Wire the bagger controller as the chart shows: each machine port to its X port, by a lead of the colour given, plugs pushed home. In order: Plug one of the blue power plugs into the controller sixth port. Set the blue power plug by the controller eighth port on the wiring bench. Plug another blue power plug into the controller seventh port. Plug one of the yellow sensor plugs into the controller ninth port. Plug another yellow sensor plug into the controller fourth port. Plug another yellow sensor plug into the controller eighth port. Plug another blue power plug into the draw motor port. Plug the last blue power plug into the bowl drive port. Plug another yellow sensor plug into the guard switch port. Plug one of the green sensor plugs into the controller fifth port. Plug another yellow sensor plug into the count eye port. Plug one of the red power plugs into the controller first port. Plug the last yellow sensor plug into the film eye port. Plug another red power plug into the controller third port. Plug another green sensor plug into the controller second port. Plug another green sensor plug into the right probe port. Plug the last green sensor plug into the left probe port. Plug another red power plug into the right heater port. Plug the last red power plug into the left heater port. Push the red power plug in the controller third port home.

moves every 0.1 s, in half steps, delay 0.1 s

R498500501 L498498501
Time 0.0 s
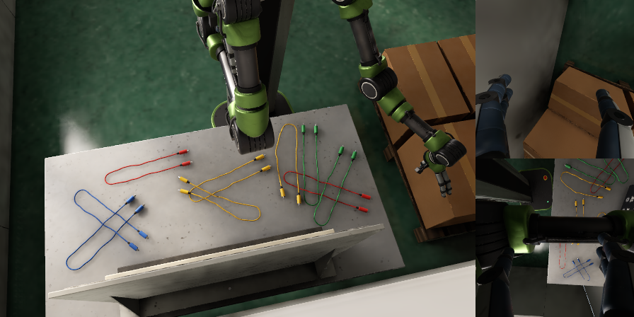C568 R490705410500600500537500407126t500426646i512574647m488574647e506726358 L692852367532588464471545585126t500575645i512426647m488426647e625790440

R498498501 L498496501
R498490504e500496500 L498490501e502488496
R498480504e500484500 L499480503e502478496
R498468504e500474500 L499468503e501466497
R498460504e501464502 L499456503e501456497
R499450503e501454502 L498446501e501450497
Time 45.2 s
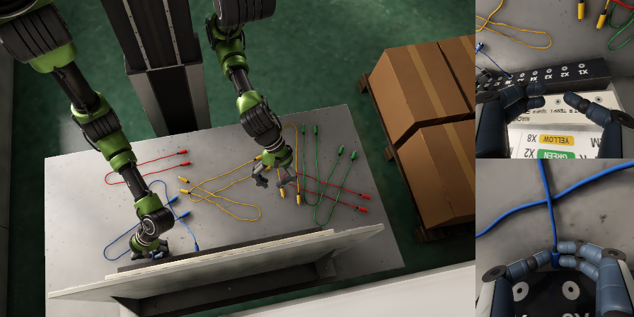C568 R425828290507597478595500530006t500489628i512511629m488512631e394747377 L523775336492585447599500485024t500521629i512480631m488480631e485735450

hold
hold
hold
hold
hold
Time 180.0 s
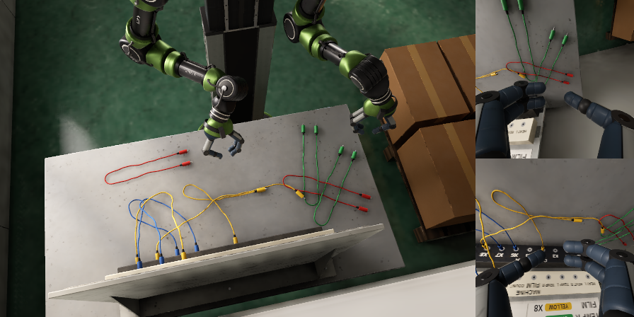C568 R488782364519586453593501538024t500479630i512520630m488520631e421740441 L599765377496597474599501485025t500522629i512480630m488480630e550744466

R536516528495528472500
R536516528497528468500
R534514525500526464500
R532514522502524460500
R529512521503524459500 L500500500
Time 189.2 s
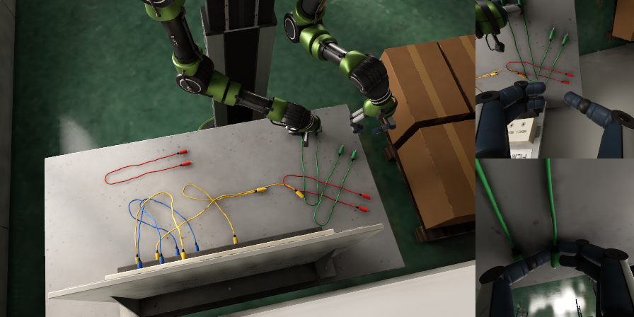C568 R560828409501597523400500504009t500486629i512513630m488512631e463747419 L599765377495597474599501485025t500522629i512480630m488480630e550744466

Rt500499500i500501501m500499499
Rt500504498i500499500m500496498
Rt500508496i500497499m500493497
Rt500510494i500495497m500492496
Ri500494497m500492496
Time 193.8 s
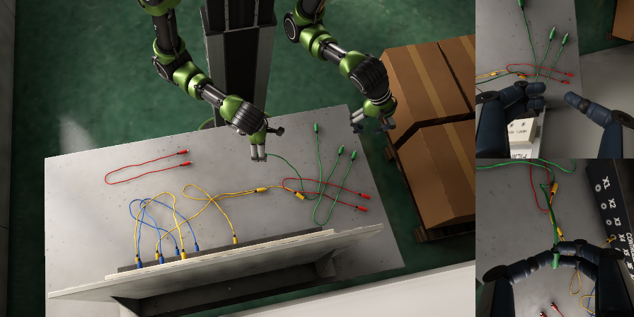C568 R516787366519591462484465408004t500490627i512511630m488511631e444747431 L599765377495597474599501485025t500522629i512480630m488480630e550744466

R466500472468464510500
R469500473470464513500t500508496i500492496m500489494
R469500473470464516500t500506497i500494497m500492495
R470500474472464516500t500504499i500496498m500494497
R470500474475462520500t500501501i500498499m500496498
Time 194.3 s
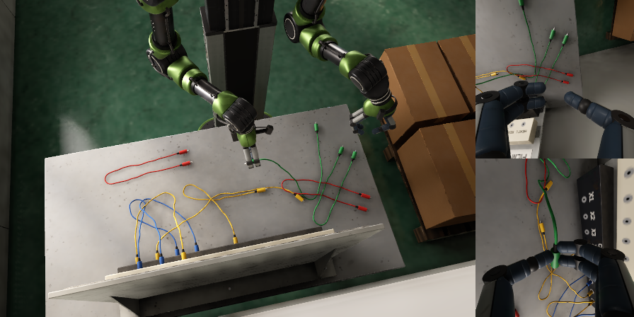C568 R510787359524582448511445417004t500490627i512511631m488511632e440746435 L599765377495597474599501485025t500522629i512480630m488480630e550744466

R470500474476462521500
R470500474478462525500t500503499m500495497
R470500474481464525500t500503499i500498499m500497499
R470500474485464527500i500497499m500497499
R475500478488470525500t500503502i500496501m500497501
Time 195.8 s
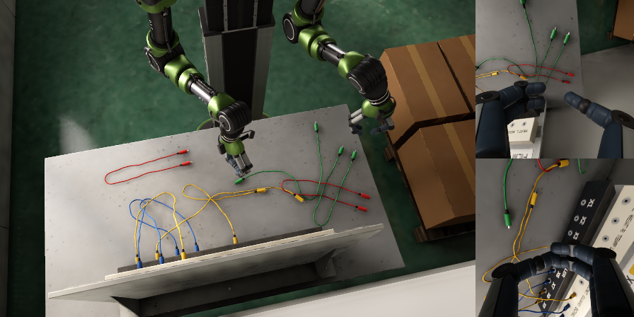C568 R499786349526577442556439445000t500498627i512503629m488502630e436745435 L597765376495596474599501485025t500522629i512480630m488480630e547744465

Rt500498501i500501501m500502500 B513448500
Ri500501500 B515442500
B516439500
Ri500500499 B516439500
B515441500
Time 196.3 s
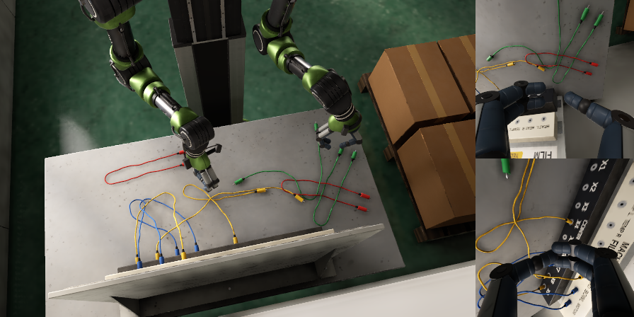C568 R471787336527577442556439444000t500496628i512505630m488504630e410745423 L568765363496597474599500485025t500522629i512480630m488480630e521744452

Ri500499500 B513446500
Rm500499500 B512453500
Rt500500501 B510462500
Rt500501500 B507473500
B503486500
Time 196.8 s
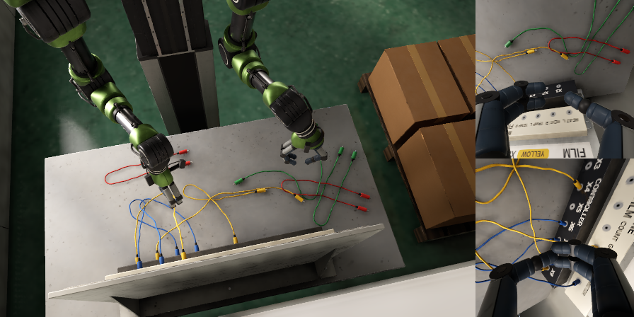C568 R445787324527577442556438444000t500495628i512504630m488504631e384745411 L543765350496597475599500485025t500522629i512480630m488480630e495744440

Rt500499500
Rt500500501
Rt500500501
Rt500501500
Rt500499500
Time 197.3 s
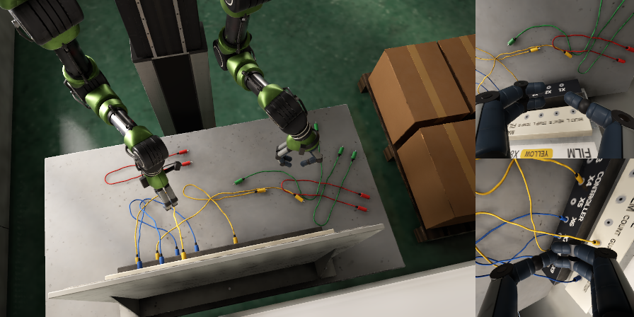C568 R443787323527577442556439445000t500496628i512504630m488504631e381745409 L541765350495597474599501485025t500522629i512480630m488480630e492744439

hold
Rt500499500
Rt500501500
hold
hold
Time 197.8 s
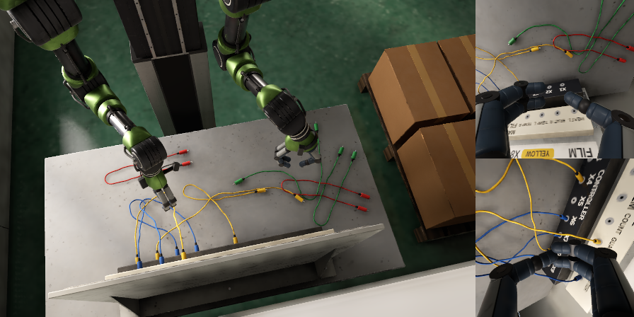C568 R442787323527577442556439444000t500495628i512504630m488504631e381745409 L540765349496597475599500485025t500522629i512480630m488480630e492744439

Rm500499499
hold
hold
hold
hold
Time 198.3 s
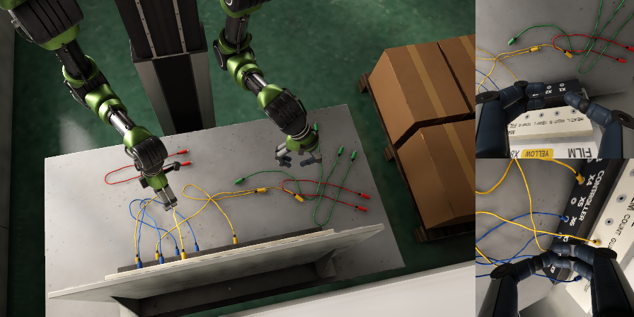C568 R442787323527577442556439444000t500496628i512504630m488504631e381745409 L540765349495597474599501485025t500522629i512480630m488480630e492744439

hold
hold
hold
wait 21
R487494506502490503500 L486512505500502500500
R475490513505480507500t500496501i500503500m500503500 L473526506500508500500
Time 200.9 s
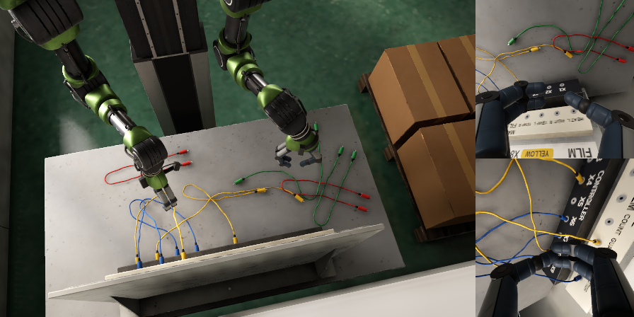C568 R442787323527577442556439445000t500496628i512504630m488504631e381745409 L540765349495597474599501485025t500522629i512480630m488480630e492744439

R467488513508470509500t500489501i500510500m500511500 L456544511500518500500
R467488513510462510500t500484501i500515500m500515500 L446554513500528500500
R471488510508456512500m500513500 L440562515502536499500
R474488511506454515500 L437566514502542499500
R474490511504454517500t500497500 L437568514502544499500
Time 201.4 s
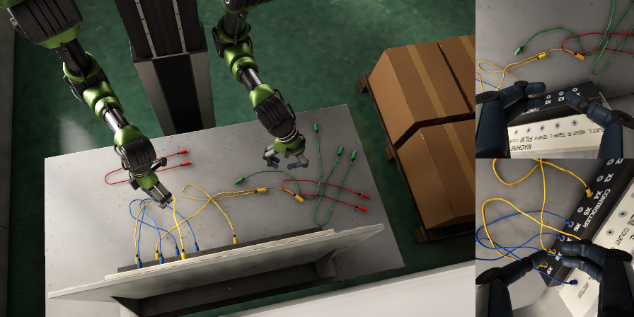C568 R437785325534582454572446457020t500481629i512518630m488518631e381745412 L531775351492597477595500468025t500522629i512480630m488480630e491741448

R475490510504454517500 L437568514500546500500
R475490510504454517500 L437568514500544500500
R475490510504456517500 L435570515500544500500
R475490510504456519500 L434568514500544500500
R475490510504456519500 L434568514500546500500
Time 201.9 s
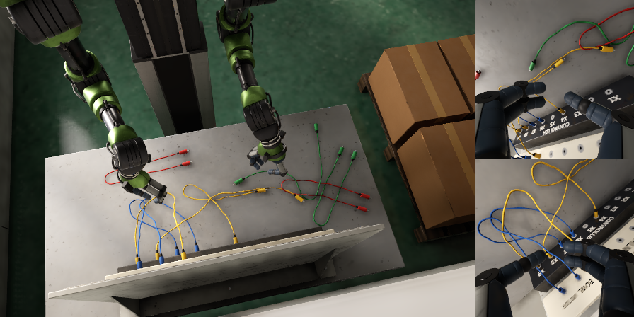C568 R432783328537587469588456483024t500479629i512520631m488520631e382745414 L517790354486597481580500440025t500522629i512480630m488480630e493737459

R475490510504456519500 L434568514500546500500
R475490510501456519500 L436568512500544500500
R475490510498456518500 L440570512500542500500
R474490511497454517500 L446570513500538500500
R474490511494454516500 L458564509500526500500
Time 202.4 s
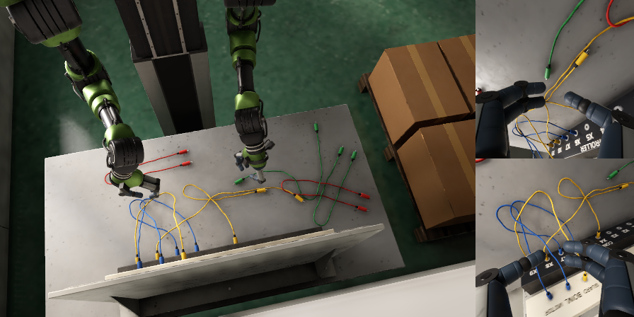C568 R426781330533592481594468512024t500479629i512520631m488520631e382745414 L504804357481597487557500418025t500522629i512480630m488480630e499735463

R474490511494454516500 L471556508500516500500
R476490511492456517500 L483536504
R476490511491456516500
R476490511491454516500 L498506501
R475490513490454514500
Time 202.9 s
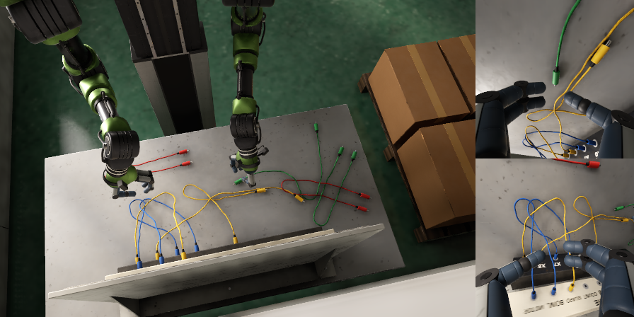C568 R421779332528595487588480543024t500479629i512520631m488520631e380743419 L499813358480597489549500413025t500522629i512480630m488480630e503735462

R475490513487454513500
R475490513486456512500
R475490513486456512500
R475490513486456512500
R470488513487460509500
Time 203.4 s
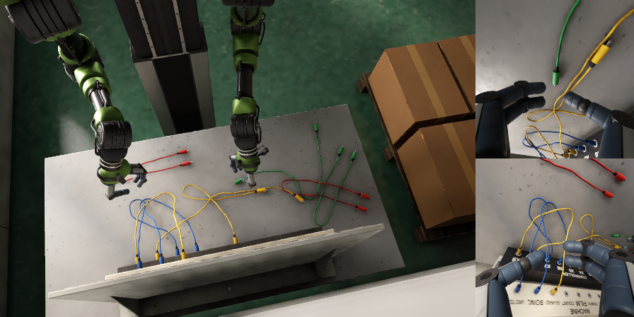C568 R416777334523597487570493571024t500479629i512520631m488520631e376740427 L499813358480597489549500413025t500522629i512480630m488480630e503735462

R469488514488466508500
R476490511492478503500
R487494506
hold
hold
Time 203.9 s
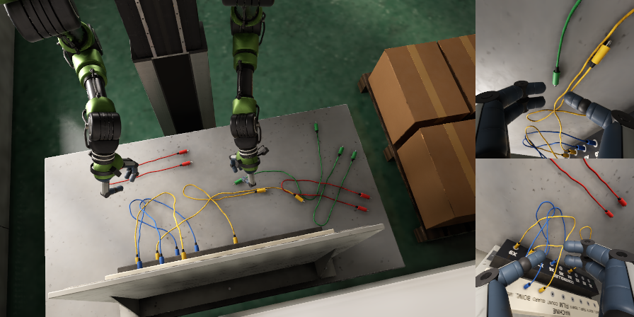C568 R411775337522597486556500583024t500479629i512520631m488520631e376735437 L499813358480597489549500413025t500522629i512480630m488480630e503735462

hold
hold
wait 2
R501502502 L502500499
hold
hold
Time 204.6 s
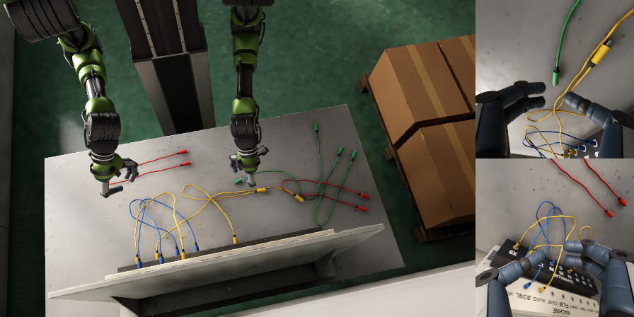C568 R411775337522597486556500583024t500479629i512520631m488520631e376735438 L499813358480597489549500413025t500522629i512480630m488480630e503735462

hold
L502522499
L503544501
L503558501
L501558502
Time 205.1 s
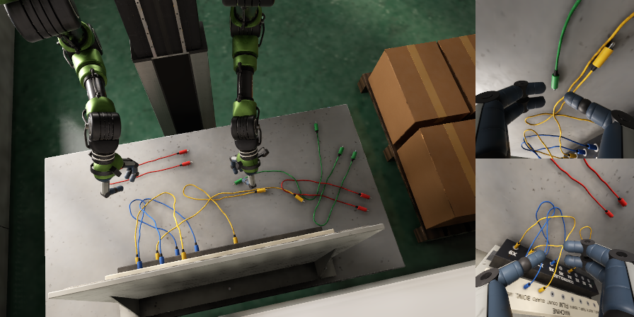C568 R411775337522597486556500583024t500479629i512520631m488520631e376735438 L500817358480597489549500413025t500522629i512480630m488480630e503736461

L501550502
L501542502
L500532500
L500524500
hold
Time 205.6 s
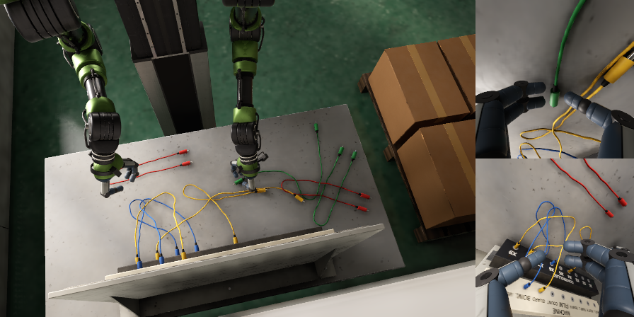C568 R411775337522597486556500583024t500479629i512520631m488520631e376735438 L500827358480597489549500413025t500522629i512480630m488480630e502737458

hold
Li500500501
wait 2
Lt500495500i500504501m500505500
hold
Li500504501m500505500
Lt500496500i500504501m500505500
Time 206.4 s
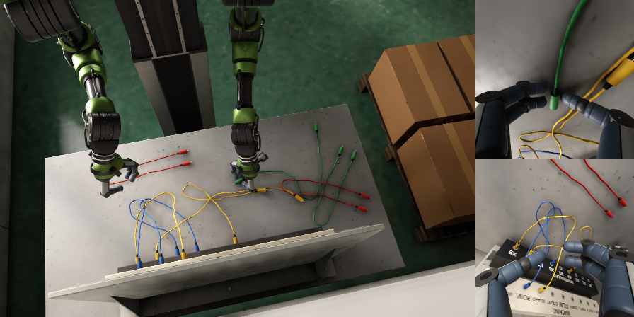C568 R411775337522597486556500583024t500479629i512520631m488520631e376735438 L500828358480597489549500413018t500518629i512483630m488483631e503738458

Lt500496500i500504501m500505500
Lt500496500i500504501m500505500
Lt500496501i500504501m500505500
Lt500501501i500504501m500499500
Lt500500499i500499500m500501499
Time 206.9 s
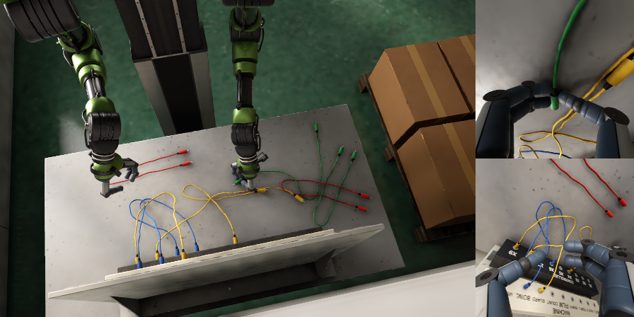C568 R411775337522597486556500583024t500479629i512520631m488520631e376735438 L500828358480597489549500413008t500513629i512488630m488489631e503738458

Lt500495497i500503498m500505497
Lt500491495i500505497m500508496
Lt500489494i500507497m500509496
hold
hold
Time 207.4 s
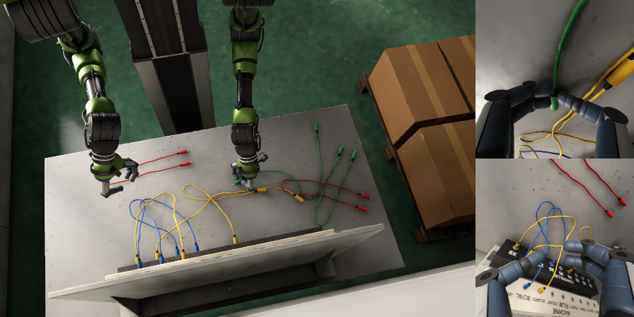C568 R411775337522597486556500583024t500479629i512520631m488520631e376735438 L500828358480597489549500413006t500512628i512489629m488489631e503738458

L500486500t500487491i500510495m500513493
L502468499t500483487i500513492m500516490
L501446497500498500500i500514492
L499428498500494500500t500485489
L498406497499486498500t500485490
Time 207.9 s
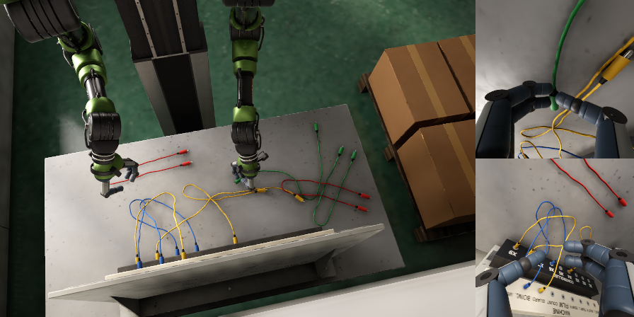C568 R411775337522597486556500583024t500479629i512520631m488520631e376735438 L500824358480597489549500413004t500510626i512489630m488489631e502737459

L496390498499474498500
L494380495501464497500
L492376491502458499500
L486380483502458499500
L478392471502458499500
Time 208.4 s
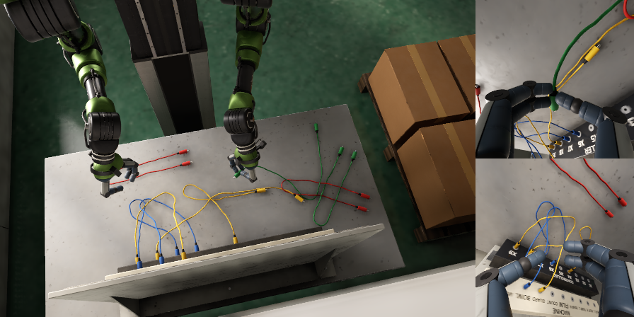C568 R411775337522597486556500583024t500479629i512520631m488520631e376735438 L499802357484598486564499423004t500510626i512490630m488489631e509735463

L461424447501458497500
L442456423501456497500
L427480404502454499500
L420492395502452499500
L420500390502452499500
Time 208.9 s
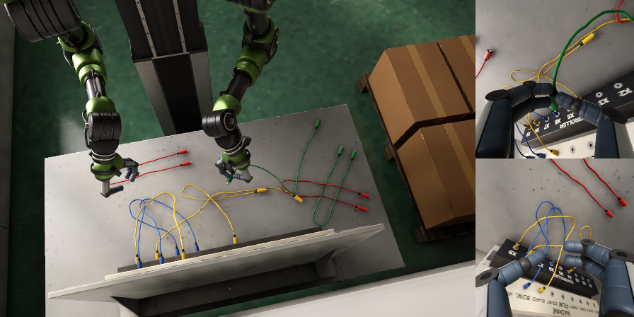C568 R411775337522597486556500583024t500479629i512520631m488520631e376735438 L491787346490598481585499447003t500510626i512490630m488489631e514742444

L424508392502452499500
R500500500 L440534398502452499500
L463562407502452499500
L483588415502452499500
L498600423502454499500
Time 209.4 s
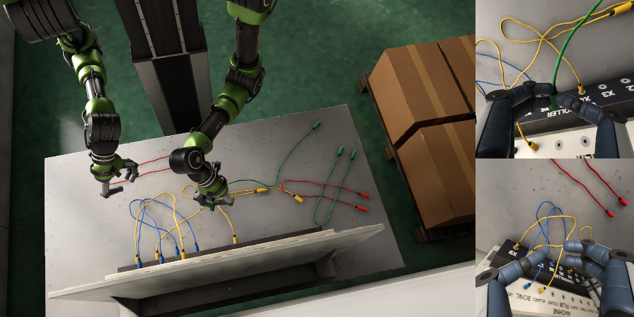C568 R411775336522597486556500583024t500479629i512520631m488520631e376735438 L477792323498598480598498479003t500510626i512490630m488489631e501747414

L505602433502460499500
L508596441500468500500
L507580454500480500500
L507566464
L506550474
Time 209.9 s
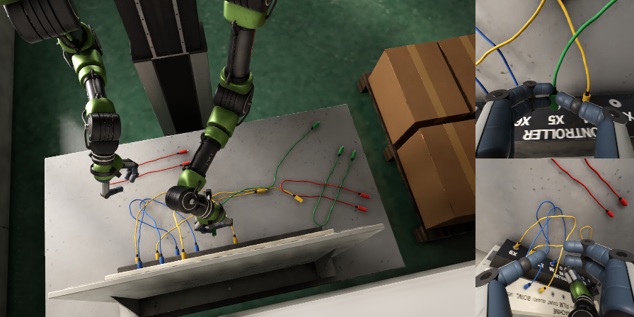C568 R411775336522597486556500583024t500479629i512520631m488520631e376735438 L477812309504598482600497506003t500510626i512490630m488489631e493745396

L505538479
L504524488
hold
hold
hold
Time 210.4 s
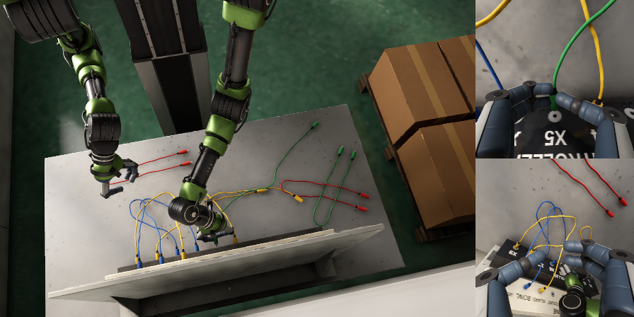C568 R411775336522597486556500583024t500479629i512520631m488520631e376735438 L478820305504598482600498507003t500510626i512490630m488489631e491743390

hold
hold
hold
L501498504
hold
L501498504500498500500
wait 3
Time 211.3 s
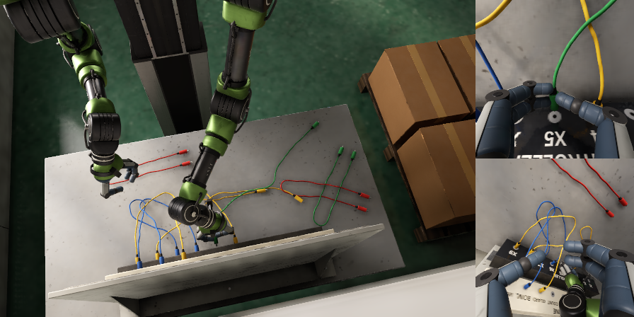C568 R411775336522597486556500583024t500479629i512520631m488520631e376735438 L478820305504598482600498508003t500510626i512490630m488489631e491743390

L503498501
L502496496500498500500
L501494494
L502494492501496502500
L502496492
L503496491
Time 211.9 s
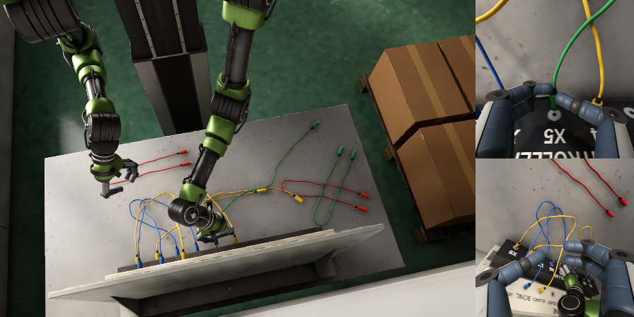C568 R411775336522597486556500583024t500479629i512520631m488520631e376735438 L478819304504598482600498509003t500510626i512490630m488489631e491743389

L503498491
L503498491
L503498491
L503498491
L503496491
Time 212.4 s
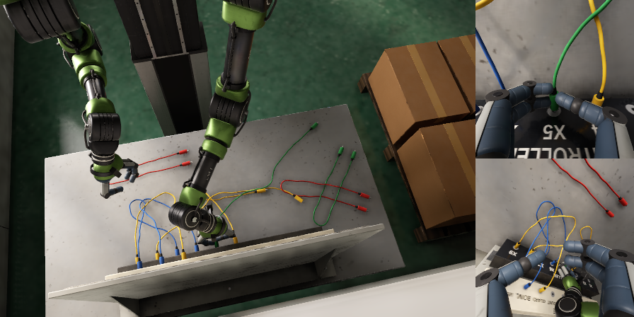C568 R411775336522597486556500583024t500479629i512520631m488520631e376735438 L479819302504598483599498510003t500510626i512490630m488489631e490742387

L504496488
L504496488
hold
hold
hold
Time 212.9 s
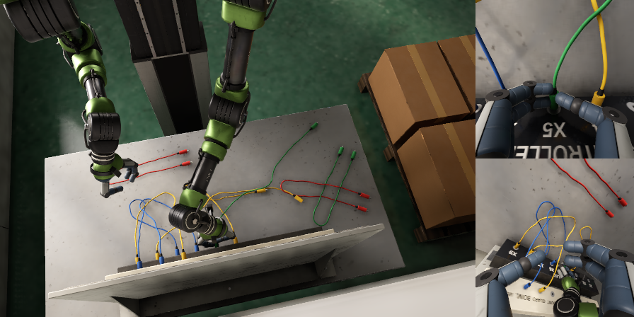C568 R411775337522597486556500583024t500479629i512520631m488520631e376735438 L479819300504598483600498510003t500509626i512490630m488488632e490741385

L502496492
L501496487
L501496484
L504496481
L504496478
L503494476
L502496479
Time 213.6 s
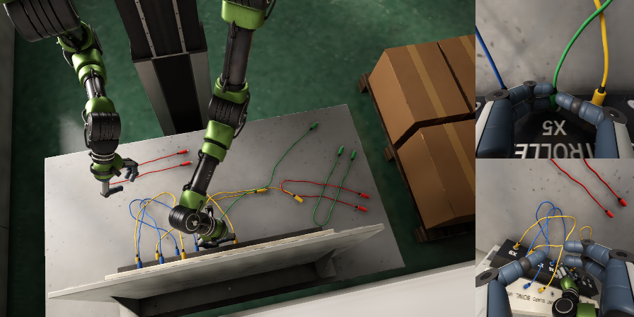C568 R411775337522596486556500583024t500479629i512520631m488520631e376735438 L479819299504598483599498510003t500509626i512490630m488488632e490741384

L502494482
hold
hold
hold
L500494493t500487491i500511493m500515490
L499494503t500496497i500503497m500506495
